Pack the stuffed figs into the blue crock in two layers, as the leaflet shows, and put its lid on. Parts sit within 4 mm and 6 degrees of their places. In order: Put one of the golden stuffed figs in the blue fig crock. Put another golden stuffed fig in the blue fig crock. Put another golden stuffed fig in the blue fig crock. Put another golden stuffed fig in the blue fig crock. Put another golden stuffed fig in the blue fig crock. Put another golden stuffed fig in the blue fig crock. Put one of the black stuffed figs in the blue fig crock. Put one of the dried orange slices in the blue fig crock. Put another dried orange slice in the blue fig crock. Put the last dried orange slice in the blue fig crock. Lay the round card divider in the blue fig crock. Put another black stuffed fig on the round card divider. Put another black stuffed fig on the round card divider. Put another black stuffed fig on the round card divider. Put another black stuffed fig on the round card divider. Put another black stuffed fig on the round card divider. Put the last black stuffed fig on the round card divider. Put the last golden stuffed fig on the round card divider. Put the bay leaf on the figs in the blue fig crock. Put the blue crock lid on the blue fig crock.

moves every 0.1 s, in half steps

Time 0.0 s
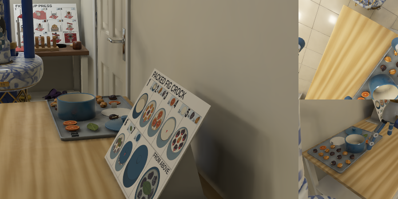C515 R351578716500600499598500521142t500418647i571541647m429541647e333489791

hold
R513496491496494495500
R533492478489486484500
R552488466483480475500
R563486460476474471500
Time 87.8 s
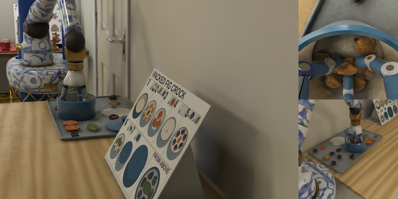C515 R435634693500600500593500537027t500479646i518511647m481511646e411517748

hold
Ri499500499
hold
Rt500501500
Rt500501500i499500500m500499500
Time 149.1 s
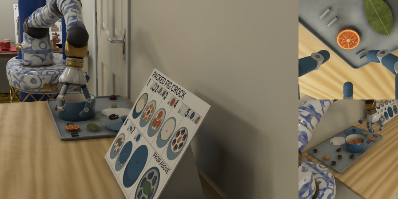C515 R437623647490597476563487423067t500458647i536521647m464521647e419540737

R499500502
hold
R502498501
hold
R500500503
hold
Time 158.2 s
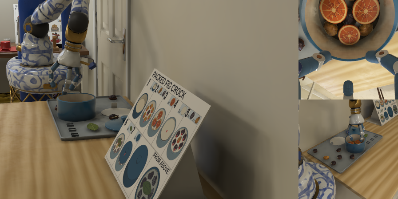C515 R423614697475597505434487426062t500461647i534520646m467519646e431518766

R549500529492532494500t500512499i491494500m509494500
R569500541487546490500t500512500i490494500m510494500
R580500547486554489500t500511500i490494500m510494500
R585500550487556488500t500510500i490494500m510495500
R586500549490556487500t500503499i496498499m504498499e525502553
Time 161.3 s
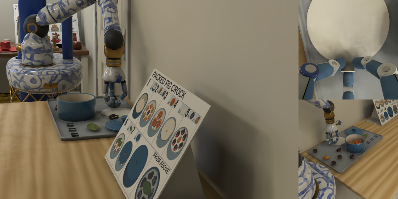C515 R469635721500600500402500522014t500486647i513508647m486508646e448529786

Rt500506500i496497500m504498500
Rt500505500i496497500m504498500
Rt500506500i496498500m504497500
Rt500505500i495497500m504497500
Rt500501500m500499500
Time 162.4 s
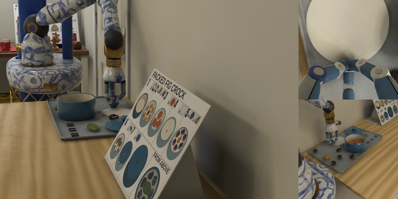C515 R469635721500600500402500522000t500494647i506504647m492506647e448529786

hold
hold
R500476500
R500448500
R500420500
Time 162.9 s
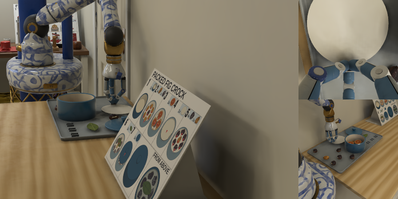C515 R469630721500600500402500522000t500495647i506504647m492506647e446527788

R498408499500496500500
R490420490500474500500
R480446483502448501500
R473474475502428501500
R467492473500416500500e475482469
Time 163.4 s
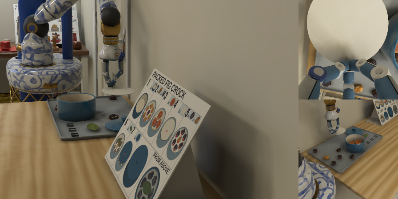C515 R465613718500600500401500489000t500495647i506504647m492506647e439516786

R466500472500410500500e477486468
R466500472500410500500e473486465
R466500472500412500500e472484464
R466500472500412500500e472486464
R466500472500410500500e472488464
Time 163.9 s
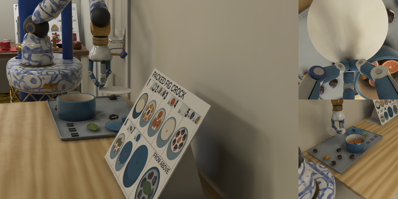C515 R456613710500600500440500420000t500495647i506504647m492506647e431512777

R467500471500412500500
R467500473500412500500
R467500473500410500500
R466500472500410500500
R466500472502412501500
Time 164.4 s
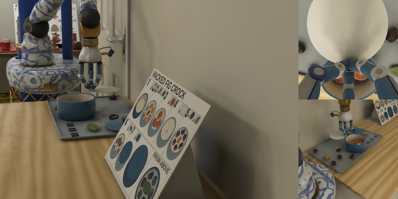C515 R448613704500600500510500401000t500495647i506504647m492506647e423510769

R467500471503412500500
R466500472501412498500
R466500472500412500500e473498475
R467500473500412500500e475500477
R473502475500424500500e477500478
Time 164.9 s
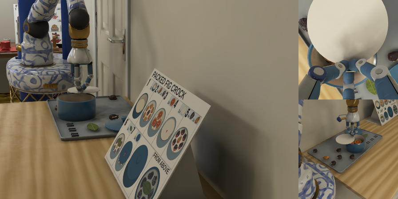C515 R438614695500600500584501446000t500495647i506504647m492506647e415509761

R477502481500440500500
R487500490500464500500
hold
hold
hold
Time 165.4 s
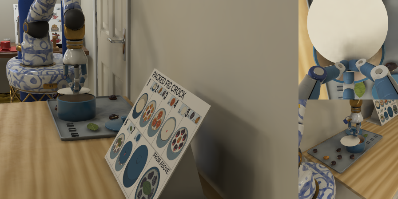C515 R435614693500600500596500472000t500495647i506504647m492506647e412509758

R504494481494500498500
R511488461488500496500
R516484452484500495500
R516486452482500494500
R510494463482500494500
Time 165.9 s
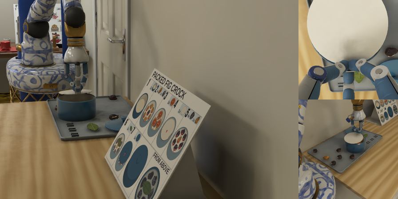C515 R438611683503599490596494473000t500495647i506504647m492506647e412510757

R507504478482500494500
R503514492484500495500
R500520503488500496500
R498526506494500498500
R498528503
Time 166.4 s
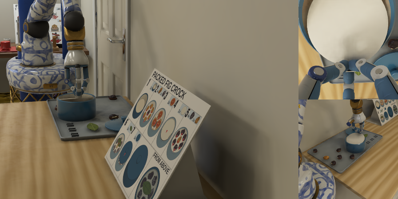C515 R439615681507597478596488474000t500495647i506504647m492506647e412509758

R499530502
R499528502
R499516502
hold
hold
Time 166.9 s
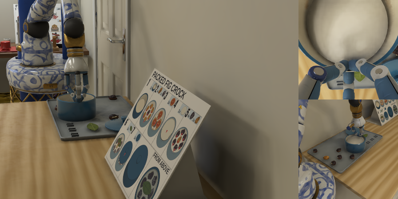C515 R439621681507597478596488474000t500495647i506504647m492506646e413511756

hold
Rt500505497i494496496m506496496
Rt500501500i499500500m501500500
Rt500499500i501501500m499500500
Rt500499500i501501500m499501500
Rt500498500i502501500m498501500
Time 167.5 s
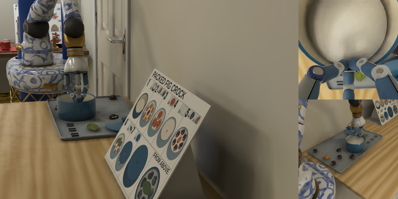C515 R439620681507597478596488474003t500493647i508505647m491506646e413511756

Rt500497500i502502500m497502500
Rt500490499i506504499m492504500
Rt500490499m491504501
Rt500494499i504502500
Rt500499500m499500500
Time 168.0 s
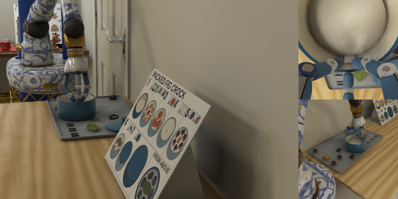C515 R439621681507597478596488474020t500483646i514508646m483510647e413511756

Rt500501500m503498500
hold
Rt500501500
Ri499500500m502499500
R500492500
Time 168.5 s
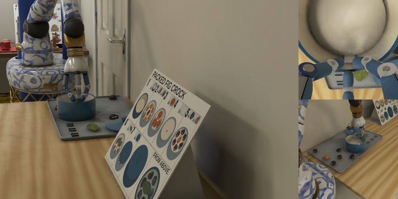C515 R439620681507597478596488474017t500484646i514508647m486508647e413511756

R499476502
R498466513510500503500
R494468528524500508500
R493476532530500510500
R493482530527500507500
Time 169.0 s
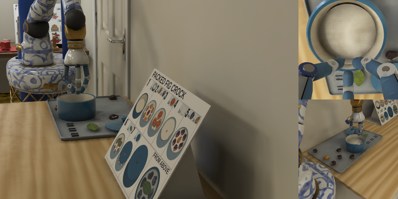C515 R438613687502600494596497472016t500484646i514508647m486508647e412510757

R495488521519500504500
R496496509510500503500
R499500502
hold
hold
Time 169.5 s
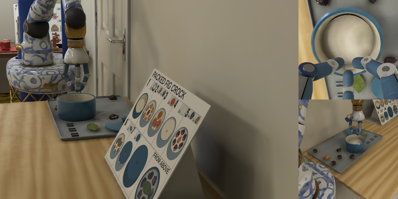C515 R437612689500600500596500472016t500484646i514508647m486508647e412511755

R504502525497480500500t500494500i505503500m495503500
R509506552497460500500t500489500i510505500m490506500e498476533
R514506572496444502500i509505500m491505500
R515506581496434502500
R516506586498430503500
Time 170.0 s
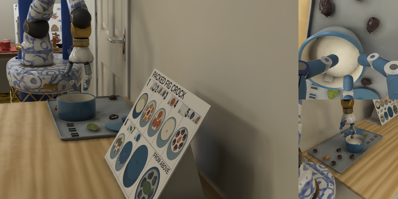C515 R440614705500600496599501517037t500473646i523513647m477513647e410504764

R516508586496430505500
R517512585496432505500
R514518578498438503500
R509534552499458504500
R504544525500478503500
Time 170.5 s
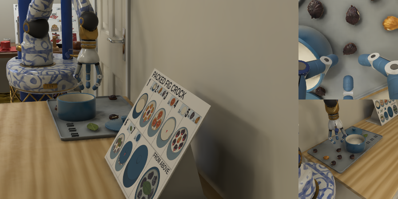C515 R443620723498600493578506563038t500473646i523513647m477513647e408499772

R502532507
R499512502
hold
hold
R498518496504504498500
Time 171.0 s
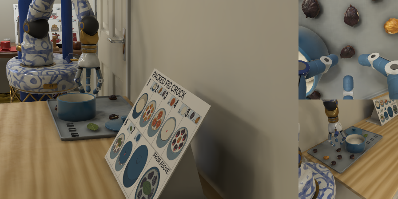C515 R443623723498600494577505564038t500473646i523513647m477513647e410501770

R499536494510506497500
R499544494510506497500
R499546494507504498500
R498542499
R500536500
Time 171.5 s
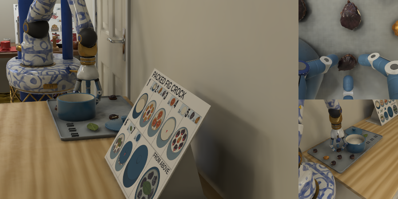C515 R443635723500600500579500561038t500473646i523513647m477513647e413507762

R500522500
hold
hold
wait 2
Rt500502500i498499500m503498500
Rt500505500i496497500m505497500
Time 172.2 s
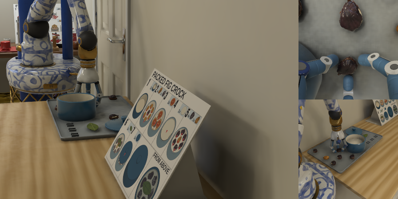C515 R443637723500600500579500561035t500474646i522513647m478513647e414508760

hold
Rt500505500i496497500m505497500
Rt500505500i495498500m505497500
Rt500499500i495498500m501500500
Rt500501499i498499499m503498498
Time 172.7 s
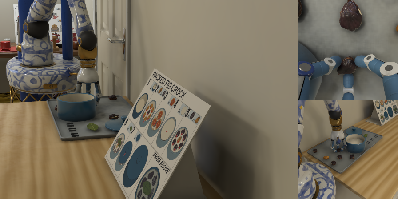C515 R443637723500600500579500561026t500478647i518510647m482511648e414508760

Rt500505498i494497497m507496496
Rt500505499i497498498m506497498
Rm505497498
hold
hold
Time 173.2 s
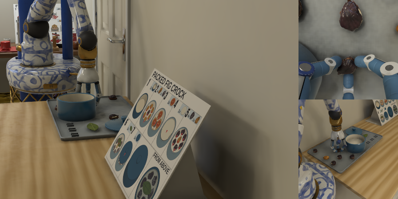C515 R443637723500600500579500561025t500479647i518510647m483510647e414508760

R500472500e495486516
R500442500e485470531
R499414502e470460540
R498404493502504501500e465462541
R492422464502518501500t500504498i496497498
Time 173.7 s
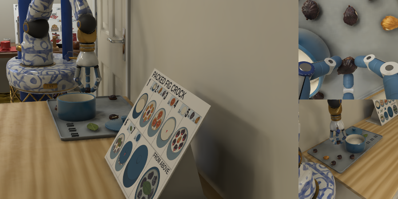C515 R443619721500600500581500559025t500479647i518510647m483510647e408501768

R484450434500532500500i495497498m505496498
R477478411500542500500
R474494404500546500500
R476508405500546500500i496497498
R477516413500542500500
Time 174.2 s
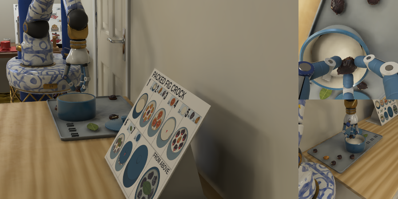C515 R437615698500600500597500524024t500479646i518510646m483510647e408506760

R485532446500526500500
R494542481
R500530497497502500500m504497498
Ri497498498
hold
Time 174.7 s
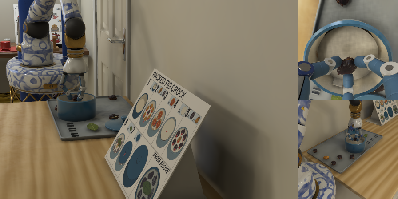C515 R436622693500600500599500516024t500479646i518510646m483510647e410511754

Rt500503499
R500502500
R500516503
R502530504i498498500m503497499
R500530503m502498499
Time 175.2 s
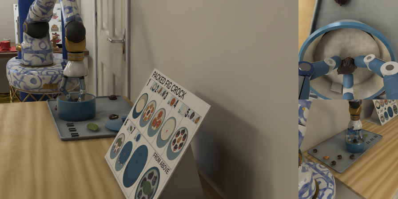C515 R436626694500600500599500516025t500479647i518510646m483510647e411513753

R499522502t500502499i499499500
R499512502m502498499
hold
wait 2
Rt500501500i499499500m501499500
Rt500501500i499500500m501500500
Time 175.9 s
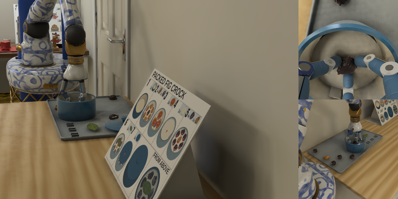C515 R436628694500600500599500516026t500479647i518510647m482510647e411514752

Rt500499500i501501500m499500500
Rt500498500i502501500m498501500
Rt500497500i503501500
Rm498501500
Rt500500499i501501500m498501500
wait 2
Rm500500499
R500492500
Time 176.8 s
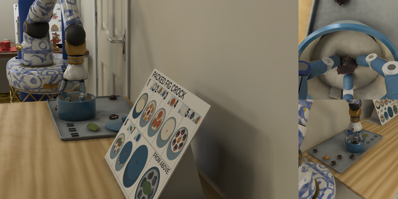C515 R436628694500600500599500516031t500476646i521512647m479512647e411514752

R500480500t500500501
R500472500500506500500
R500472500500518500500
R500474500500528500500
R500480500500536500500
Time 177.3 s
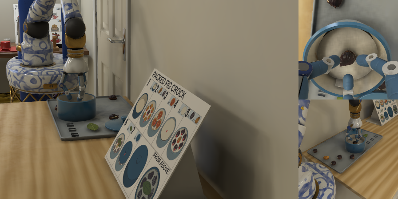C515 R436621694500600500600500501031t500476647i521512647m480512646e411511754

R500488500500530500500
hold
hold
hold
Rt500503500i499500500m500500501
Rt500514501i497500503m500500504
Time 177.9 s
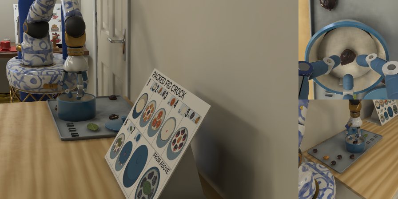C515 R436620694500600500600500491030t500478647i521512647m479512647e411511755

Rt500535496i495501507m499500508
Rt500546488i495501508m505496507
Rt500541483i494500504m507495504
Rt500522488m506496501
R500500500500502500500i495499500m504497500
